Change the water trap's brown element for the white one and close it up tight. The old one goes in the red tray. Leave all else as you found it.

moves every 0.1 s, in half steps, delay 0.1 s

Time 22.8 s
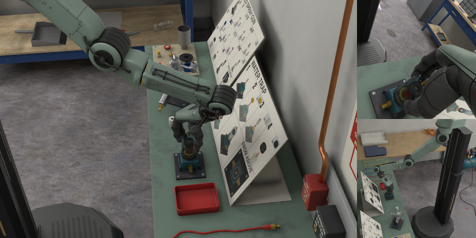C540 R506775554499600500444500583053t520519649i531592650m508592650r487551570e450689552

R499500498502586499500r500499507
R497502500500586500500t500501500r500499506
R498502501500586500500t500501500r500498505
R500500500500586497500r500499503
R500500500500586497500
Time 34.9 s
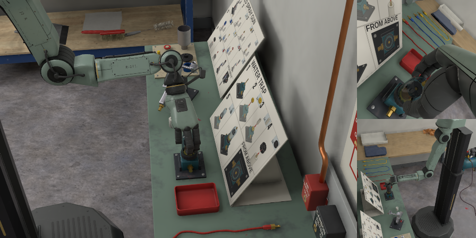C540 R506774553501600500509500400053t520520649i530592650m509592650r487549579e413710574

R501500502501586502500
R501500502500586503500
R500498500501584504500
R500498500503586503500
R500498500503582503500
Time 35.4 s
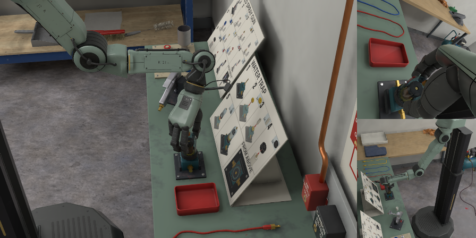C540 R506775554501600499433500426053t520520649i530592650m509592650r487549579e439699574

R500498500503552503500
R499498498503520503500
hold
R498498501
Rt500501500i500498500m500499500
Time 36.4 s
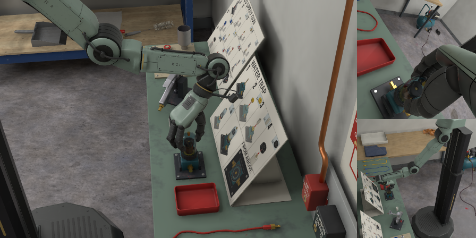C540 R506774554500600500418500443044t520523649i530586650m509587650r487549579e446694572

R501498502500494500500t500512498i500495499m499496498r500500497
R501498502500466500500t501520496i499492498m499493497
R500498500500434500500t501520496i499491498m499492498r500500496
R498498501500418500500t501520496i499489498m500490498r500500497
R498498501500414497500t501519496r500500497
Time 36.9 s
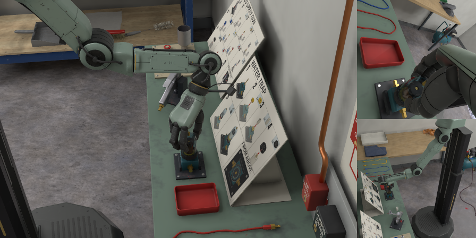C540 R506774554499600501449500414041t520526648i531586650m508586650r487549575e434702575

R498500501500414497500r500500497
R498500501499414498500m500490497r500501497
R498500501499416498500
R500500500500418497500r500501497
R500500500500422497500
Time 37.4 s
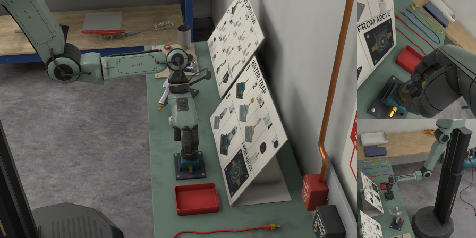C540 R506774554499600500527500404040t520526648i531585650m508586650r487550571e409712573

R498500501500426497500r500501497
R500500500502430499500
R500498500502438499500
R500498500502442499500
R500500500502444499500
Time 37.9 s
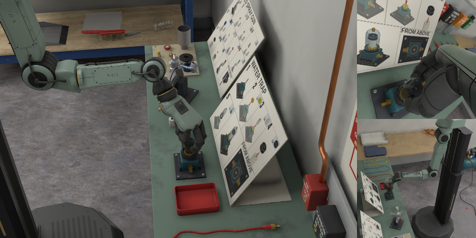C540 R506774554499600500580501439040t520526648i531586650m508586650r487551568e394714570

R500500500503448497500
R500498500503450497500
R500498500502450499500
R501500502502450499500
R501500502502450499500
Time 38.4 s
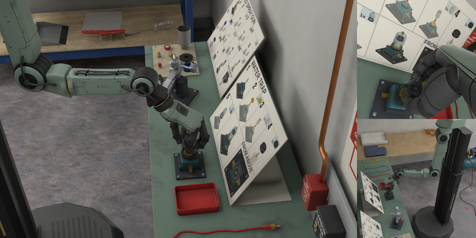C540 R506774554500600500599500485040t520526648i531585650m508586650r487551568e391714569

R498498501500450500500
R500498500500448500500
R500500500500446500500
R500498500500446500500
R500498500501442502500
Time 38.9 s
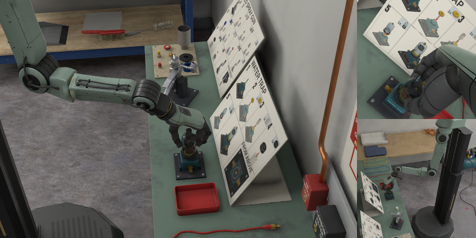C540 R506774554500600500594500534040t519526648i531585650m508586650r487551568e397714566

R500500500501436502500
R500500500500432500500
R500500500500426500500
R500500500501422502500
R501500502501418502500
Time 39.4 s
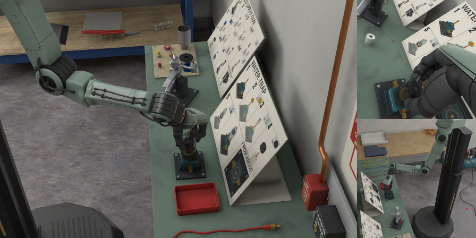C540 R506774554501600500552499586040t520526648i531585650m508585650r487551568e415709557

R501500502500414503500
R498498501498414501500
R498498501498414501500
R501498502500416503500
R500498500500414503500
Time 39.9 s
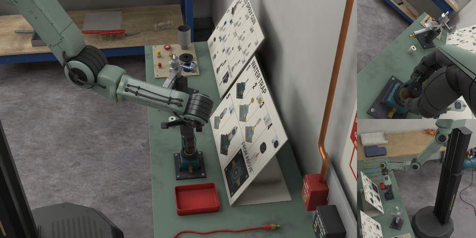C540 R506774554501600501473500596040t520526648i531585650m508585650r487551568e440696551

R498498501498414501500
R498496501498418501500
R500494500498448501500
R498494501498482501500
hold
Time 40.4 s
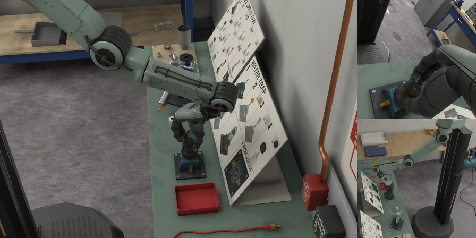C540 R506773554500600501425499567040t520526648i531585650m508585650r487551568e454686554

hold
hold
hold
R501494502498506501500
R500486500498514501500
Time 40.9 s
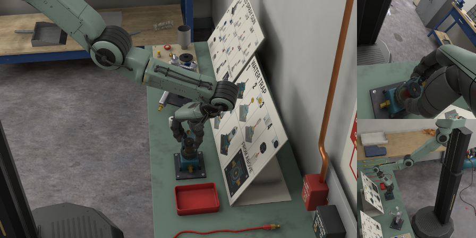C540 R506772554500600501427499568040t520526648i531585650m508585650r487551568e454686554

R499480498500530500500
R499478498500546500500
R499478498500554500500
R500478500500556500500
R500478500500558500500
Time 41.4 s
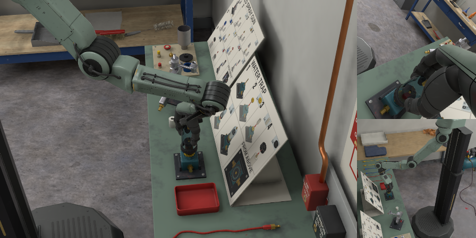C540 R506766554500600500461500592040t520526648i531585650m508585650r487551568e442695552

R498478501502560499500
R497478500502560499500
R499478498500562500500
R500478500500564500500
R498478501502564499500
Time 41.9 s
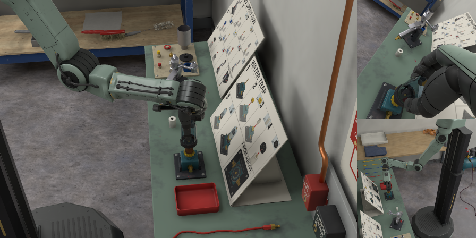C540 R506760554500600500519500598040t520526648i531585650m508585650r487551568e425705554

R496476498500564500500
R493476495500566500500
R484480488500566500500
R472486480500566500500
R462496475499568498500
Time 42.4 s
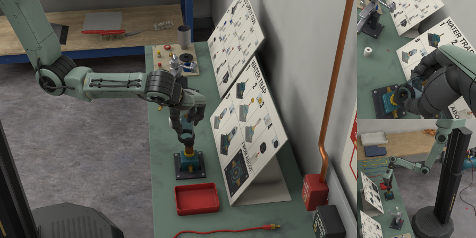C540 R502754551499600501574500567040t520526648i531585650m508585650r487551568e406712560

R458508470499568498500
R458518470500566500500
R461526473498566501500
R465534475498566501500
R468540478497566500500
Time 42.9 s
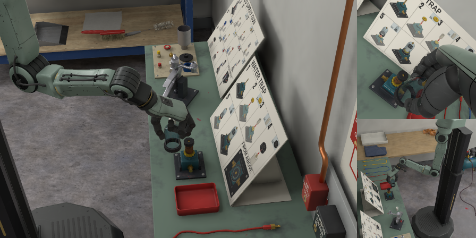C540 R491759543500600501600500508040t520526648i531585650m508585650r487551568e384715570

R473542481497562500500
R478544484497558500500
R484544488498554501500
R486546491498552501500t503520496i498489497m500491497r500501500
R488544492498550501500
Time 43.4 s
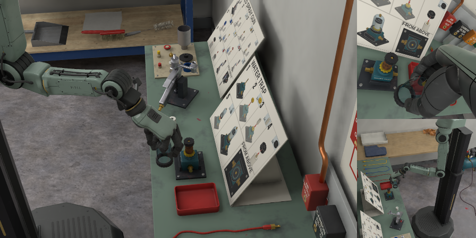C540 R486770539500600501589500454040t520526648i531585650m508585650r487551568e374714573

R490544495498548501500
R493544498498548501500
R496540498498550501500
R499538498498552501500
R500532500498552501500
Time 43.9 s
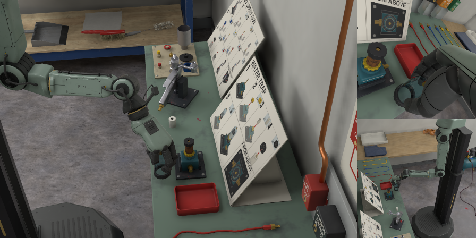C540 R484782538500600501557501418040t521525649i530585650m508585649r487552568e378715571

R501526502500552500500
R501520502500548500500
R500516500498538501500t501520496
R500512500498524501500
R500508500
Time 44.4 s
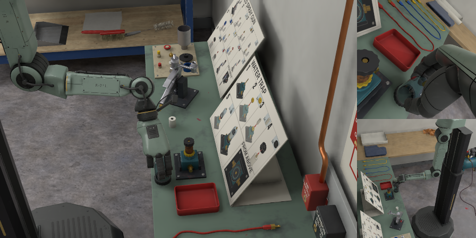C540 R484787538500600500522500402041t520525649i530585650m508585649r487552568e388715570

R500506500501500502500
hold
hold
Rt501515497i499492498m500494498
R500502500500502500500t500505499i500497499m500498499
Rt500499500i500501500m500501500
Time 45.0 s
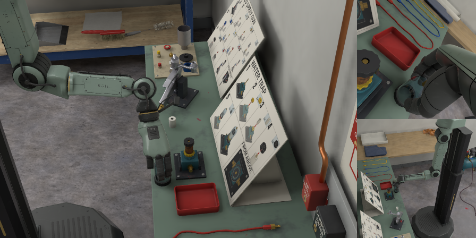C540 R484788538500600500521500402041t520525649i530585650m508585649r487552568e389715570

hold
R500500500500502500500t500499500i500501500
R500498500m500501500
R500482500500508500500t500497500i500503500m500503500
R500462500500518500500t500496500i500505500m500506500r500499503
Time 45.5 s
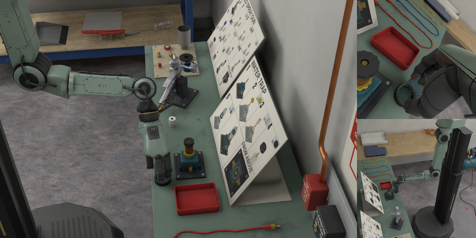C540 R484788538500600500519500402045t520523649i531587650m508587649r487552568e390715570

R501440502500530500500m500504500r500497507
R504426505500540500500t500499500r500497508
R530428519500546500500r500499507
R555440539500548503500r500500505
R570458550500548503500
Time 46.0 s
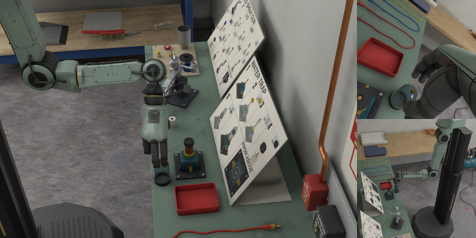C540 R488771541501600500485500401053t520520649i531592650m508592650r487549577e405712571

R574472552501546502500
R565492544501542502500r500500501
R550512536501540502500
R534524526501538502500
R516528512501538502500
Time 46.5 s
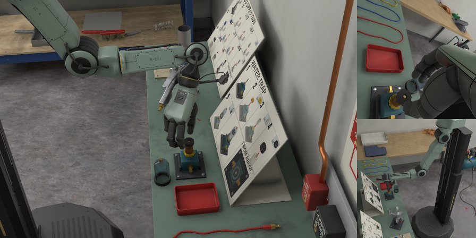C540 R505768553500600500446500416053t520520649i531592650m508592650r487549580e434701574

R504526502503532500500
R500514500502518499500
hold
hold
R500500500
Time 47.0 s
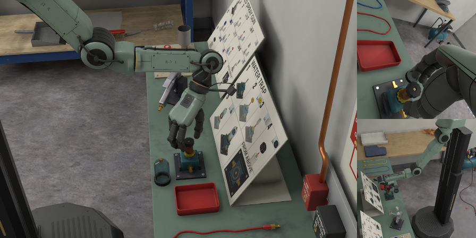C540 R506773554500600500431500428053t520520649i531592650m508592650r487549580e440698574

Rt500503500i500498500m500498500
R502500499501498502500t500506500i500495500m500494500
Rt500509500i500491500m500491500
R500500500500498500500t500511500i500490500m500490500
Rt500510500i500490500m500494500
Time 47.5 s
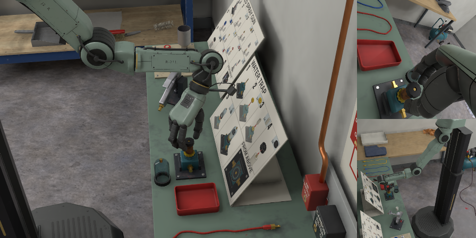C540 R506773554500600500431500427039t520527649i531585650m508584650r487549580e440698574

Rt500503500i500496500m500496500
R500500500500498500500t499499500m500499500
Rt500505498i500499499m500498499r500500499
Rt501512497i499495499m500495498r500500496
R500500500500498500500t501515496i499494498m500494498
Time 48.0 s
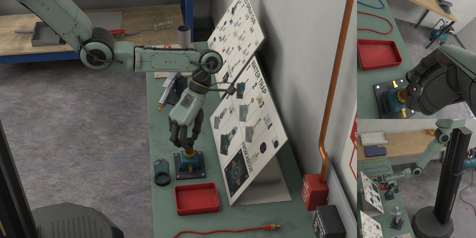C540 R506773554500600500432500426028t520532648i531580649m508579649r487549579e440698574

Rt501510498i499495499m500496499r500500496
Rt500511498m500496499r500500497
R499498498500486500500r500500497
R499500498500452500500r500501497
R500500500502424499500t501512497i500494499m500495499r500501497
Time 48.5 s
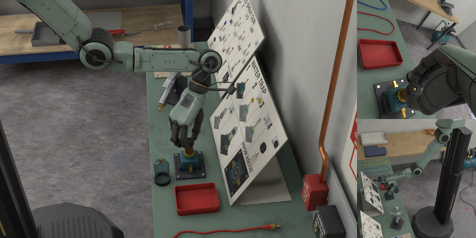C540 R506773554499600501440500420026t520533648i530579649m508578649r487549573e435701575

R500498500500416497500t501514496m500494498r500501497
R499500498499414498500t502515496i499493498m500493497r500501497
R500500500499414498500t502516496i499493498
R500500500500416497500r500501498
R500500500500420497500i499493498r500501499
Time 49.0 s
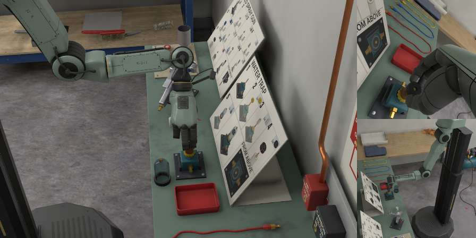C540 R506773554499600501516501401026t520533648i531578649m508578649r487551569e409711573

R500500500500424497500
R502500499500432497500
R502498499500436497500
R500498500500440497500
R500500500500444497500
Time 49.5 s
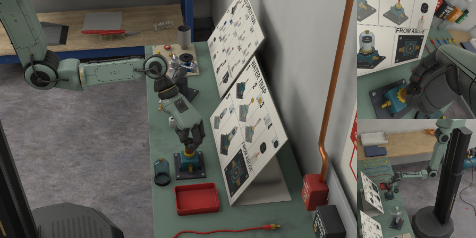C540 R506773554499600500575501433026t521533648i531578649m508578649r487551568e394714570

R502498499502448499500
R503498500502448499500
R503500500500450497500
R500498500502450499500
R501498502502450499500
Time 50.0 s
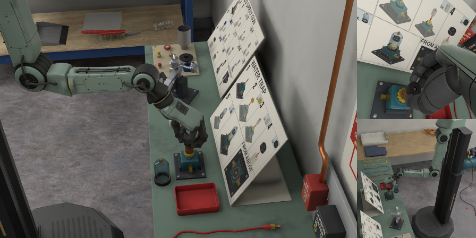C540 R506773554500600500597500478026t521533648i531578649m508578649r487551568e391715569

R503500500502450499500
R501498502502448499500
R501498502500446500500
R503500500500444500500
R503500500500440500500
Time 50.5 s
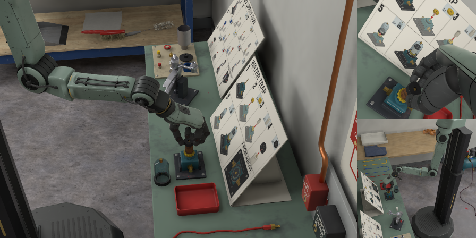C540 R506773554500600500596500528026t520533648i531578649m508578649r487551568e397714566

R501498502501436502500
R501498502501432502500
R501500502501426502500
R501500502501420502500
R501498502501418502500
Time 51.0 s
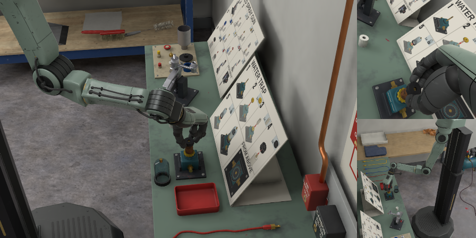C540 R506773553501600500559500581026t521533648i531578649m508578649r487551568e415709557

R501498502501416502500
R501500502500414503500
R500498503500414503500t499516495m500494498
R500498503500414503500
R500498503498414501500
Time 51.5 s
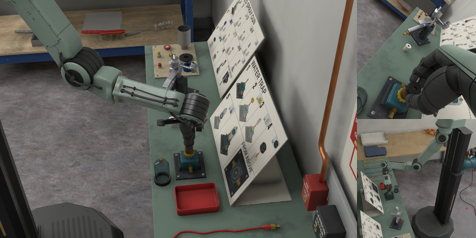C540 R506773553501600500482500598026t521533648i531578649m508578649r487551568e439697551

R498498501498414501500
R498498501498414501500
R500498503498414501500
R500498503497434503500
R498498501497468503500
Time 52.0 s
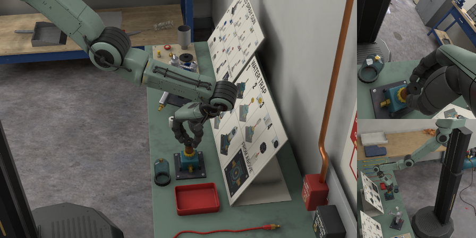C540 R506773554501600501417500556026t520534648i531579649m508578649r487551568e456683556

hold
hold
R498498501t500512498i499494499m499495499
R498498501498502501500t500504499i500498499m500498499
Rt500500499i500501500m501500500
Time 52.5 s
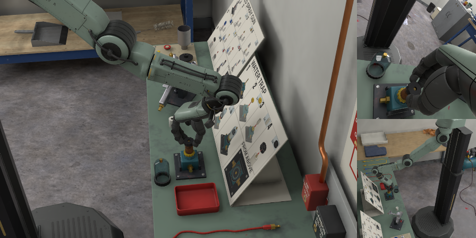C540 R506773554500600501413500549026t520533648i531578650m508578649r487551568e457683557

R498500501500502500500t500500499m500501500
Rt500500499i500501500m500501500
R500498500500508500500t500500501i500501500m500502500
R500498500500538500500t500498500i500503500m500503500
R499500498500568500500t500497500i500504500m500503500
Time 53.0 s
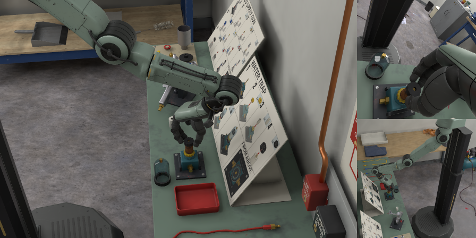C540 R506772554500600500417500556031t520530648i531580649m509580649r487551568e455684555

R499500498500582500500t500498500i500503500
R499500498500586500500m500502500r500498505
R499502498502586499500t500499500i500501500m500502500r500499506
R500502500502586499500t500499500r500499506
R500502500500586500500i499501500r500499506
